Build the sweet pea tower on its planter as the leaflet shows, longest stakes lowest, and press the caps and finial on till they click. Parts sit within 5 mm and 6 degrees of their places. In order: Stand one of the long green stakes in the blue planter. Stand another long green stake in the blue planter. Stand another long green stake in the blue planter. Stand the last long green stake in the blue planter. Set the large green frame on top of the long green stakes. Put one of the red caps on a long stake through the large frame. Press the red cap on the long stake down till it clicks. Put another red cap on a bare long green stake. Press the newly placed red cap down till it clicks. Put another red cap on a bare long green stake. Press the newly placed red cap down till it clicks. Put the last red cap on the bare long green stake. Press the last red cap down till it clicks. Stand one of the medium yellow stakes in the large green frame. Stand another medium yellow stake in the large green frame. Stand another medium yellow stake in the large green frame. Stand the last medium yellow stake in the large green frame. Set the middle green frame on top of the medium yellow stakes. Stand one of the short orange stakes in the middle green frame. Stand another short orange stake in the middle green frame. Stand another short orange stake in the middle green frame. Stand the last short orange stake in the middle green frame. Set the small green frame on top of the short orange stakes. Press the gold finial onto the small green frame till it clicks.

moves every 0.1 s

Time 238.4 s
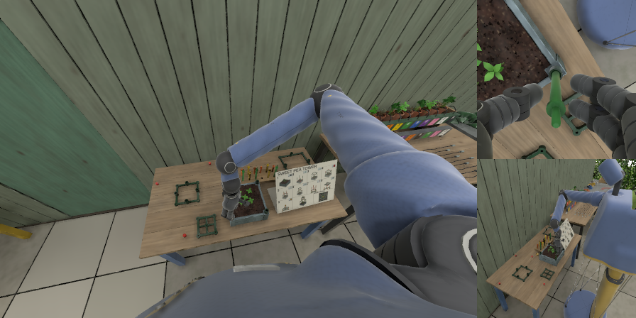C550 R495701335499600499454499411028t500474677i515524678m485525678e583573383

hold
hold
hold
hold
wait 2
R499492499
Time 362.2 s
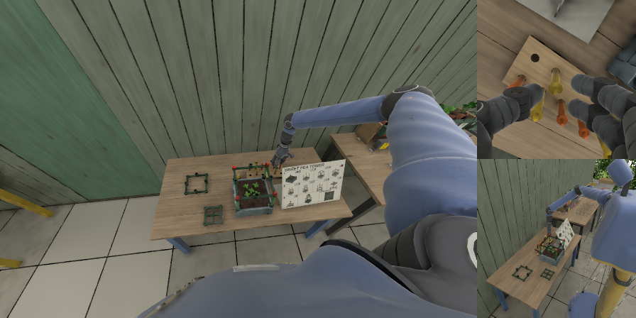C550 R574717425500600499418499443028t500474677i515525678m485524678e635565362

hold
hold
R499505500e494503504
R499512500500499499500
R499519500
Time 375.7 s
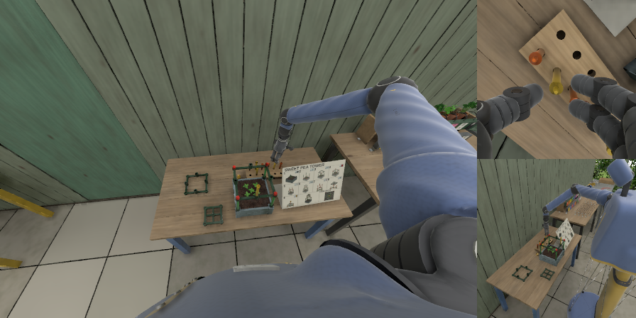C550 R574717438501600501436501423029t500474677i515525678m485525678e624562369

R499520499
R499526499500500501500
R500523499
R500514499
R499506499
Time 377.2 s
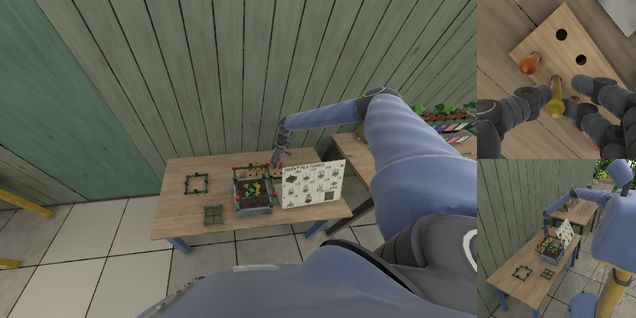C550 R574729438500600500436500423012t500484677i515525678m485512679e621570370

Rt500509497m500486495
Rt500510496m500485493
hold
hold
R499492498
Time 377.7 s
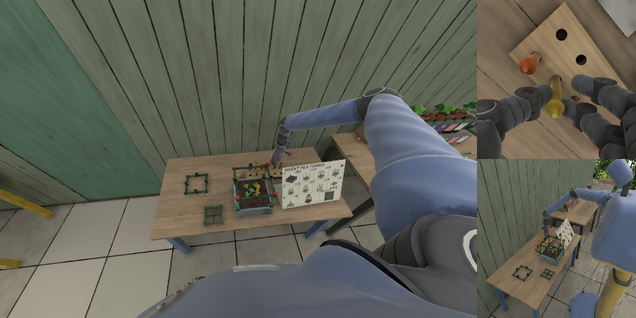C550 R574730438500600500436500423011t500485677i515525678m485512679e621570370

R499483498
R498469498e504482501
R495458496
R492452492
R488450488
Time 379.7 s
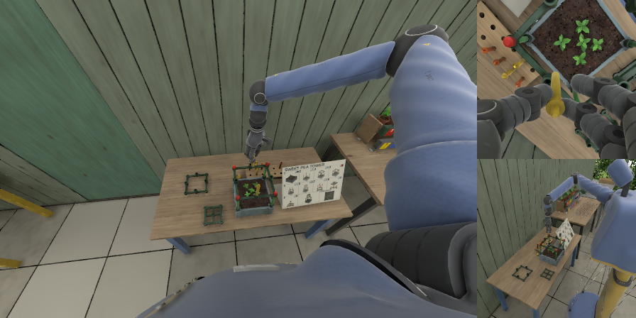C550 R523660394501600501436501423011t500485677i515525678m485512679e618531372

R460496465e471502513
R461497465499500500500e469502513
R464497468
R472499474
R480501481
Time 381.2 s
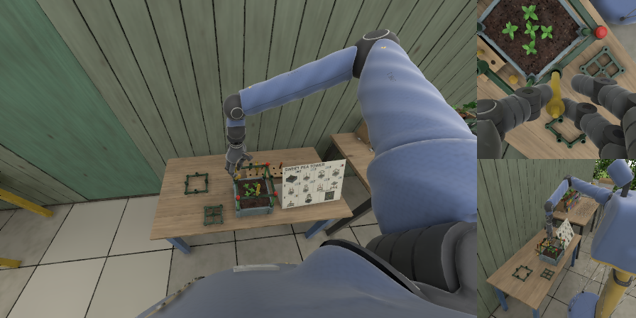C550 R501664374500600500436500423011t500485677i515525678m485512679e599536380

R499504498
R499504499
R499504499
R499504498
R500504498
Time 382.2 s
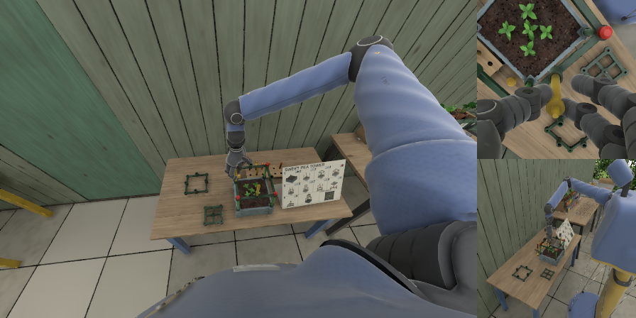C550 R500670374500600500436500423011t500485677i515525678m485512679e598539381

R500503499
hold
Rt500502499m500499499
Rm500498498
Rt500504498m500496497
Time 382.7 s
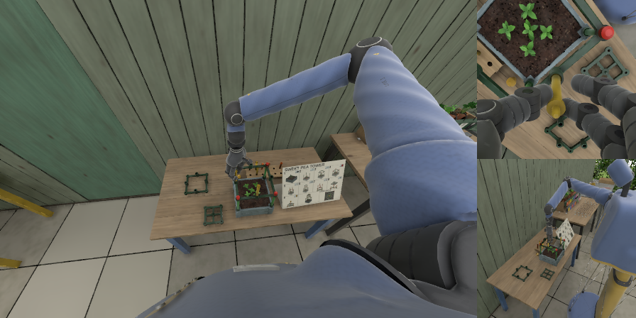C550 R501671374500600500436500423012t500485677i515525678m485513679e598540381

Rt500484499m500512499
R499499498t500486497m500511498
Rt500486497m500513499
Rt500494500m500507501
Rt500500502m500502501
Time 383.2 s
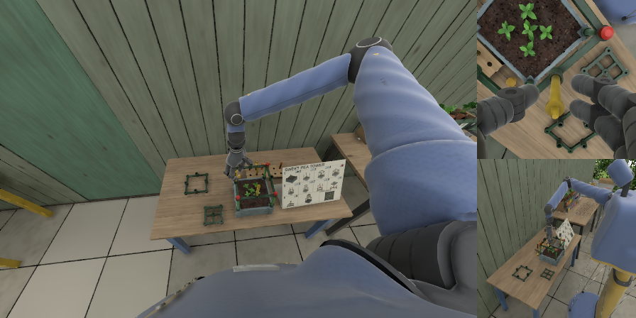C550 R501671374500600500436500423034t500469675i515525678m485527678e598540381

Rt500503502m500499501
Rt500504501m500498500
Rt500503500
hold
Rt500501500
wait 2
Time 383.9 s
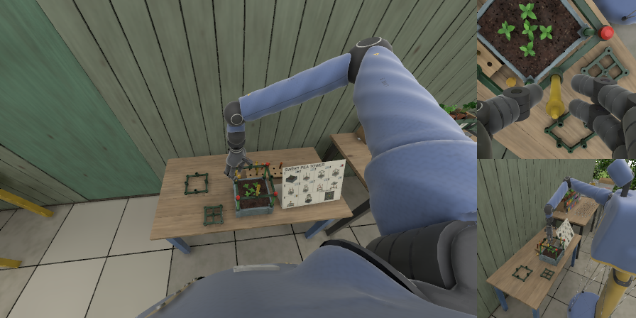C550 R501671374500600500436500423029t500474676i515525678m485525678e598540381

R499492499
R499484499
R499477499
R500473499500501500500
R502473502500502500500e510483495
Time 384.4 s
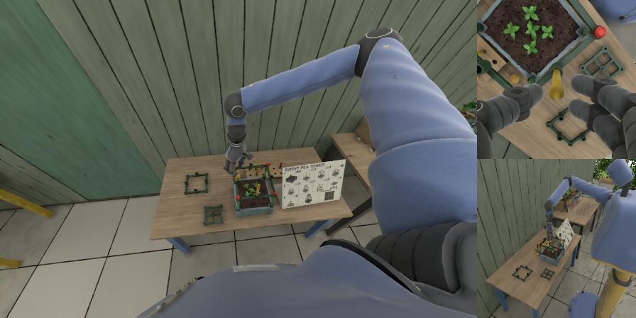C550 R501660374499600501435500424029t500474676i515525678m485525678e600535380

R504476507500503500500e508485495
R507486513500506500500e511493495
R510496518500508500500
R512505520499509500500
R512510522500510500500
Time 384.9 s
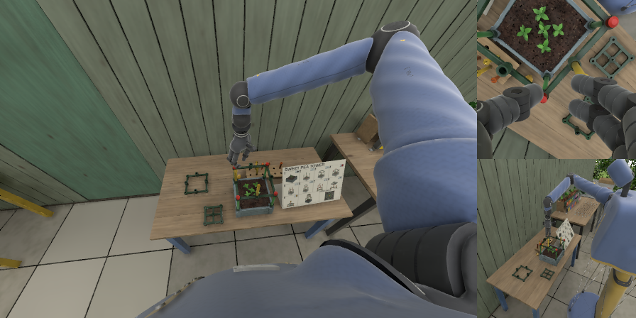C550 R506656383499600500427499432029t500474676i515525678m485525678e606531378

R516518527500512499500
R519522532500514499500
R521524536500516500500e511516497
R522525537501517500500
R522526537501517500500
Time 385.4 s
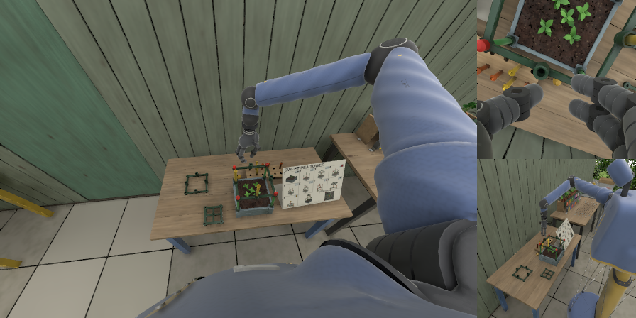C550 R518671403500600499409500458029t500474676i515525678m485525678e611539376

R521529535501516500500
R520531534501515499500
R519534533501514499500e497522502
R517536530501513500500e496523502
R516538528501513500500e494526502
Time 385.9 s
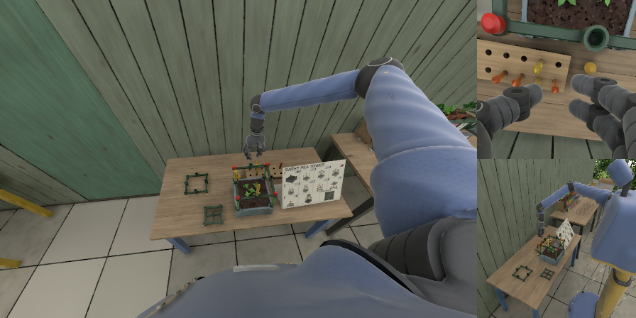C550 R529691422500600498401500484029t500474676i515525678m485525678e612551376

R515539526501512500500e494528501
R514539525501511500500e492528501
R513539522501510500500e489529502
R510535519502509500500e488526502
R505526510502505500500
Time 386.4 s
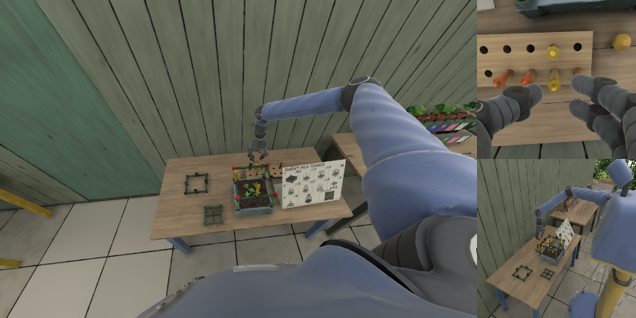C550 R536712435500600498400500504029t500474676i515525678m485525678e606565377

R502516503
R499506500
R499501498
hold
hold
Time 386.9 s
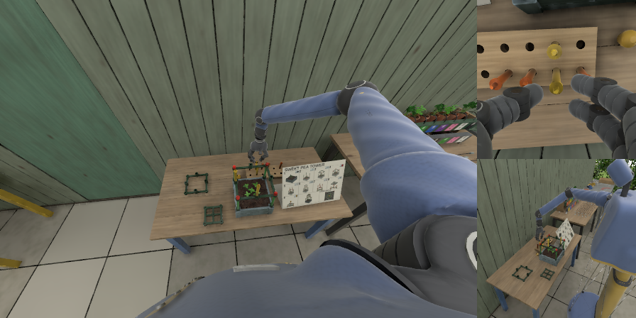C550 R537716435500600499400500504029t500474676i515525678m485525678e605568377

R499505499
R499512499500501499500
R499521499
R499526499
R500524498
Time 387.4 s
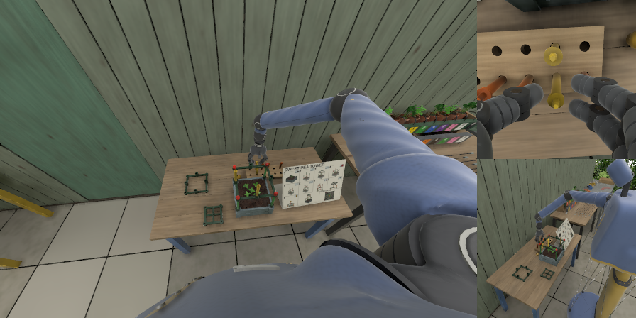C550 R537726435501600499400501505029t500474676i515525678m485525678e602574377

R499515499
R499506498
hold
hold
hold
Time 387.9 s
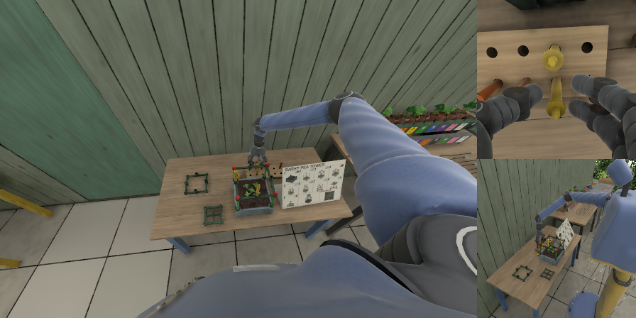C550 R537729435501600499400501505029t500474676i515525678m485525678e601577377

Rt500511500m500490500
Rt500512500m500487500
Rm500487500
hold
Rt500503500m500494499
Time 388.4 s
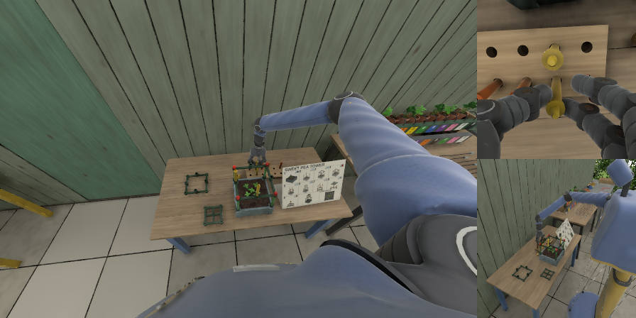C550 R537729435501600499400501505013t500484677i515525678m485514679e601577377

Rt500504500m500491498
Rt500506499m500489496
Rt500507498m500487495
Rt500509497m500486494
Rt500510496m500484493
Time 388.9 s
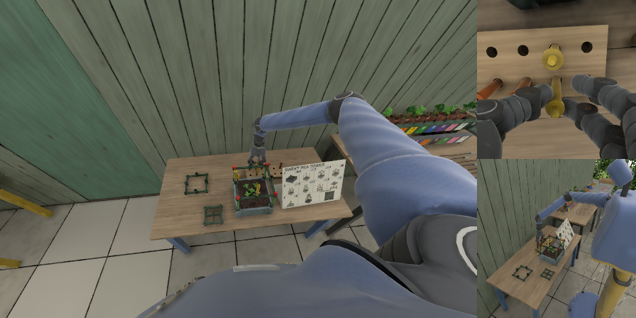C550 R537729435501600499400501505011t500485678i515525678m485512679e601577377

hold
hold
R499491499e497495502
R499482499
R499468499
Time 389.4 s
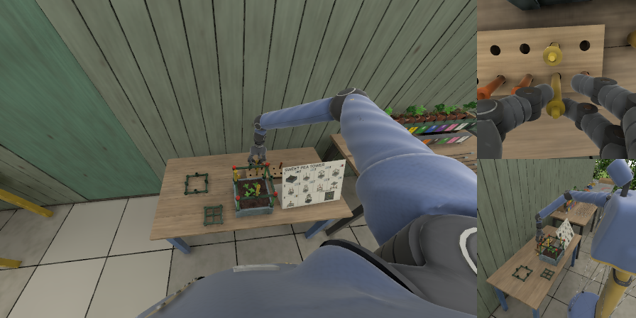C550 R537724435501600499400501505011t500485677i515525678m485512679e602574377

R500456497
R501447496e516471498
R501445492500499500500e516470498
R502445488e516470497
R503446484499499499500e519471493
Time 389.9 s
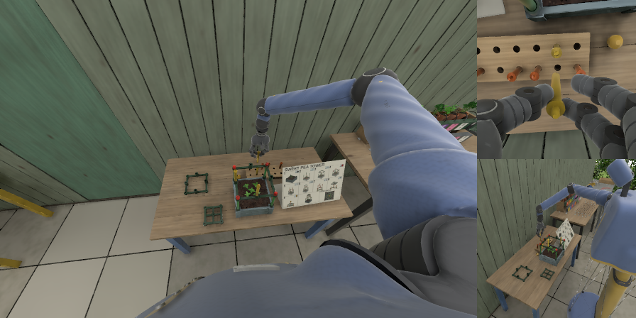C550 R538696432501600500400501504011t500485677i515525678m485512679e612558376

R505448479499498499500e520473492
R506450474
R506451470499498500500
R507455467499498500500e523477487
R508457465499498500500
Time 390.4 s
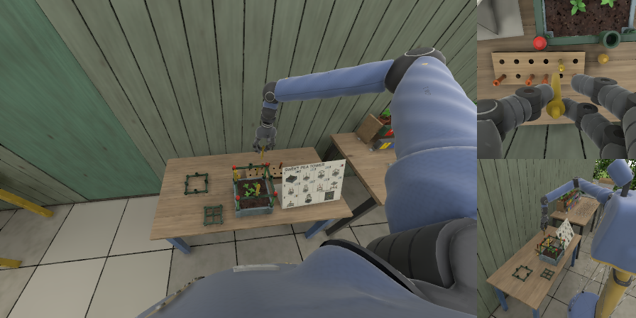C550 R541672418501600501400501500011t500485677i515525678m485512679e626543369

R509461461499497499500
R510471455499497499500
R512481450499497500500e526493481
R513491448499496500500e526497481
R512499449499496499500e522503484
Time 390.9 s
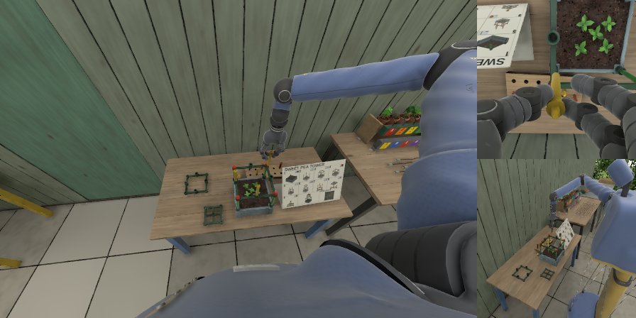C550 R548659391501600501400501493011t500485677i515525678m485512679e641537359

R509502458499497499500e518505487
R506504469e514505490
R503507481499499500500
R501510490
R500507495
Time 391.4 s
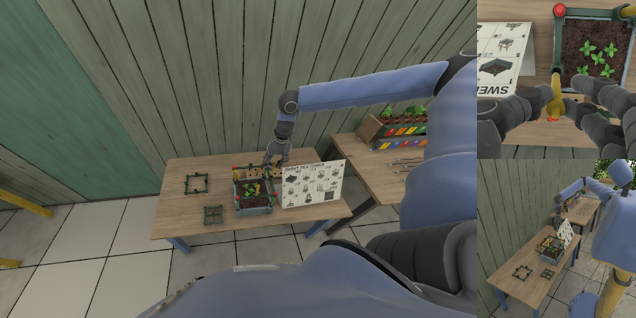C550 R550663380501600501400501491011t500485677i515525678m485512679e647539355

R500501498499500500500
hold
hold
R499499498
R499501497
R498502496501500501500
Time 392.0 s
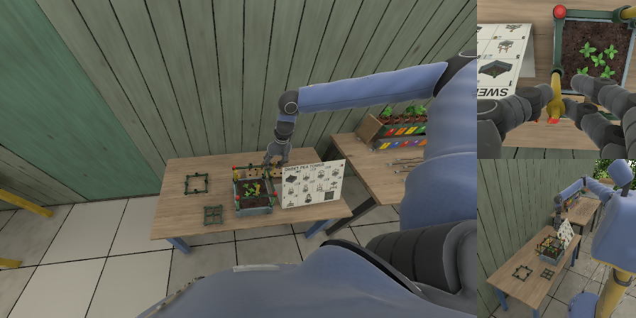C550 R551664379501600500400501491011t500485677i515525678m485512679e647540355

R498503497
R499503498
R499504499
R499504499
R499504499
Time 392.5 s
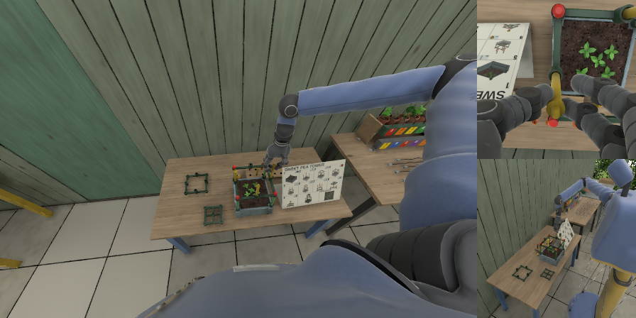C550 R550666379500600501400500491011t500485677i515525678m485512679e647542355

R499504498
R499503498
R500503499
R500504499
R499504499
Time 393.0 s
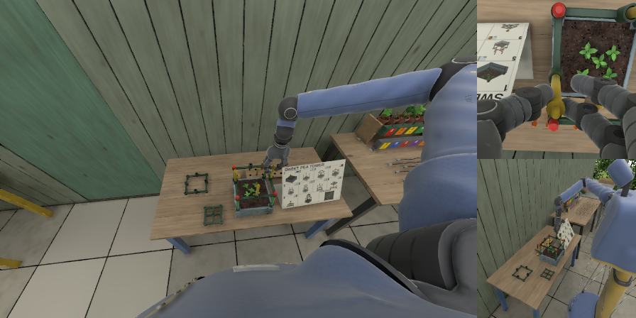C550 R550669379500600500400500491011t500485677i515525678m485512679e647543355

R499503499
R499503498
hold
hold
Rt500501499m500497498
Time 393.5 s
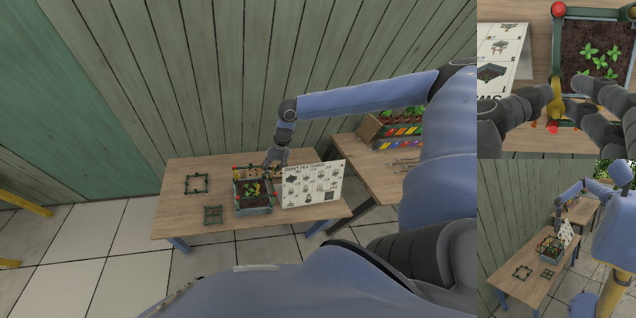C550 R550671379500600501400500491011t500486677i515525678m485512679e647544355

Rt500501498m500495497
R499499499t500502498m500494496
Rt500504498m500491496
Rt500506498m500490496
Rt500508498m500488496
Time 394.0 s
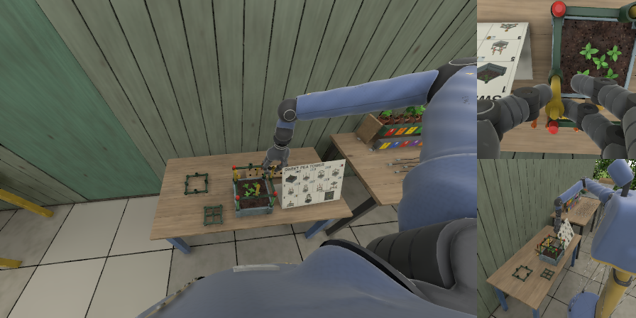C550 R550671379500600501400500491012t500484676i515525678m485512678e646544355

Rt500489498m500510498
Rt500485497m500511498
Rt500487496
Rt500491500m500511500
Rt500500503m500505502
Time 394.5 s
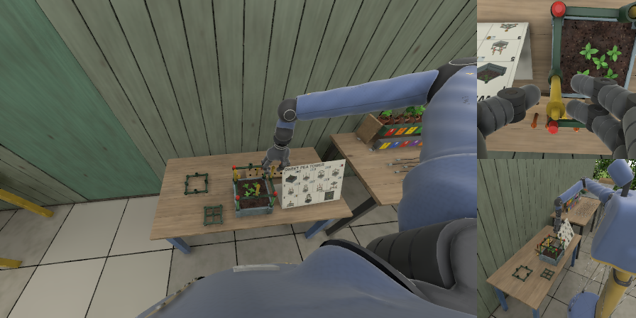C550 R550671379500600501400500491031t500470673i515525678m485523676e647544355

Rt500503503m500502502
hold
Rm500498501
hold
Rm500499500
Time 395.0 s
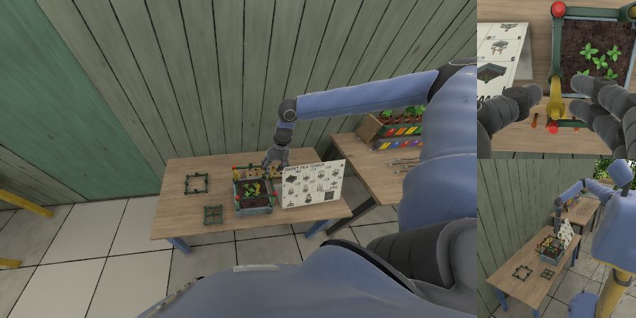C550 R550671379500600501400500491029t500473676i515525678m485525678e647544355

hold
hold
hold
hold
hold
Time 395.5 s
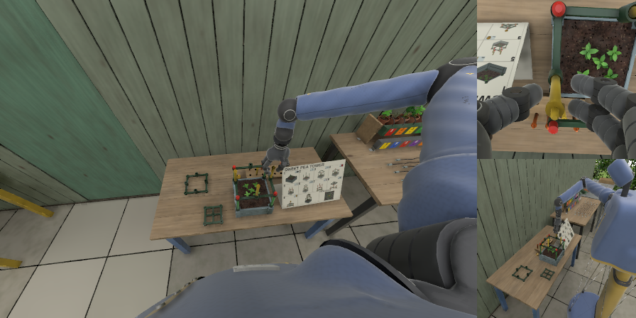C550 R550671379500600501400500491029t500473676i515525678m485524678e647544355

hold
hold
hold
hold
hold
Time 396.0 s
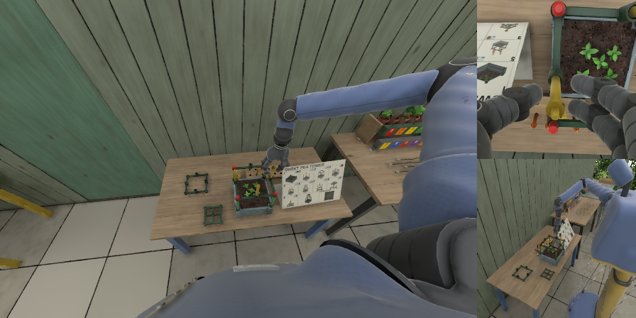C550 R550671379500600501400500491029t500473676i515525678m485524678e647544355

hold
R499491499
R499484499
R499477500500498500500
R498474502500494500500
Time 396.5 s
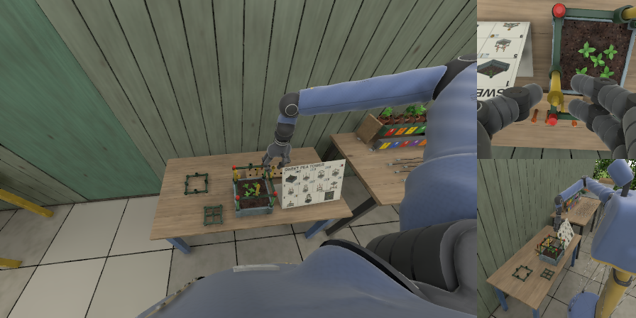C550 R550664379500600501401500488029t500473676i515525678m485524678e648542354

R497480505500489500500
R497488509500485499500
R496493511500483499500e494494504
R496496511500482499500e497495503
R496498510501481500500e497498502
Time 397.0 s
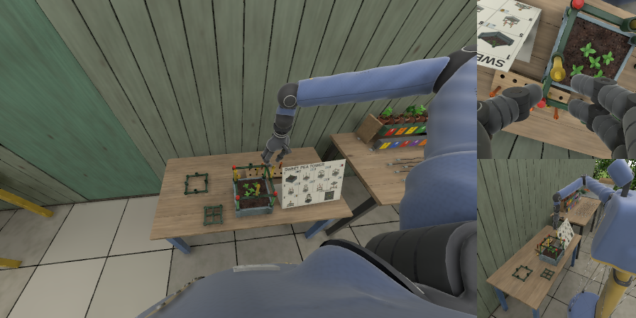C550 R549659385500600501409500458029t500473676i515525678m485524678e646537355

R496499510501482500500
R496500510500482500500
R496501510500482499500
R496502511501482499500
R496503510501482500500
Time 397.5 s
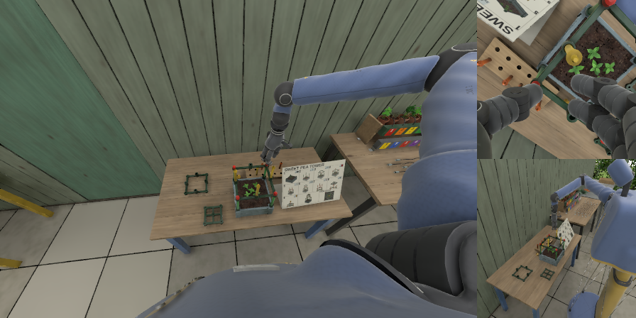C550 R547661392500600501429501429029t500473676i515525678m485524678e642537358

R496503510500481500500e494499504
R496504510500481500500
R496505510501482500500
R497506510501482499500
R497507510501482499500
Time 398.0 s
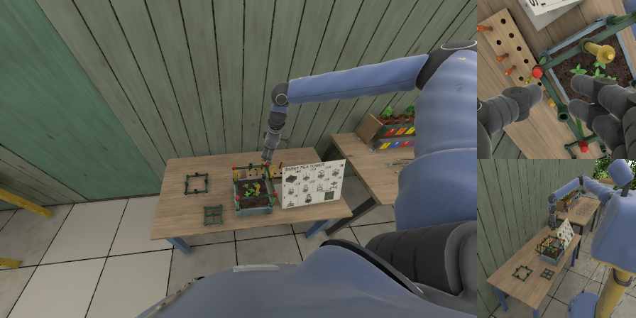C550 R545664398501600501459501409029t500473676i515525678m485524678e638537361

R496507511501482500500
R496507511501482500500e495501504
R496507510500482500500e493500505
R496507510500482500500
R496507510501482500500
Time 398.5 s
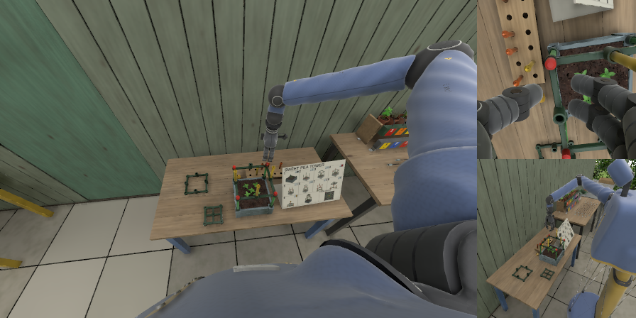C550 R544669405500600501493501400029t500473676i515525678m485524678e634538364

R496506510501481500500
R497507510501481499500
R496507511501482499500
R495507511501482500500e492501505
R496507511500482500500e492500505
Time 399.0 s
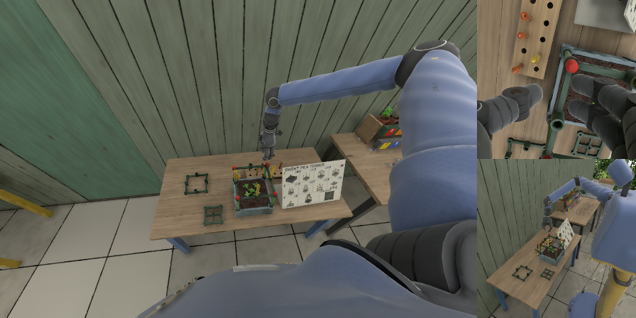C550 R542674411500600502529502404029t500473676i515525678m485524678e629538367

R497507510500482500500e492502505
R496509510501482500500e492503505
R497510510501482500500
R496511510501482500500
R496512511501482499500
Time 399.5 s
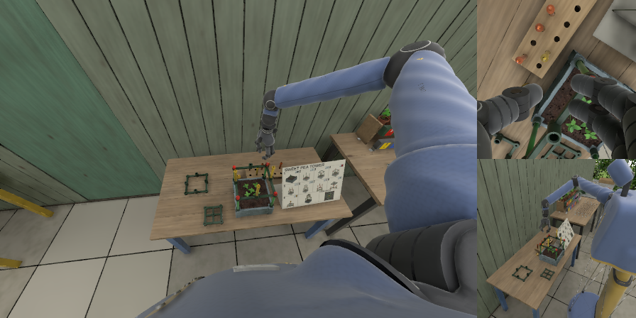C550 R541681418499600502561502421029t500473676i515525678m485524678e624540370

R496515510500482499500
R496517510500482500500
R496519510501481500500
R497523511501481500500e484509508
R498533510501483500500e483519508
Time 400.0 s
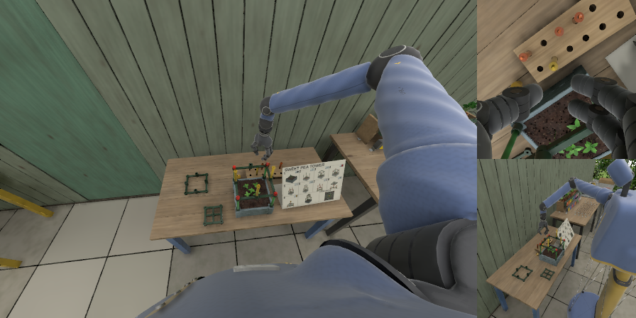C550 R539693425499600502585501447029t500473676i515525678m485524678e616543374

R496540509501485500500e488536506
R498543505501490500500e492541503
R499542501501496500500e491533502
R499531498
R499518498
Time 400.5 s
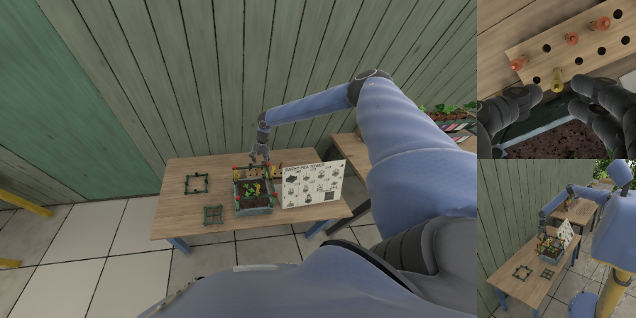C550 R538714426499600502591501458029t500473676i515525678m485524678e610559376

R500506498
R499501498
hold
hold
R499504499499500500500e499513499
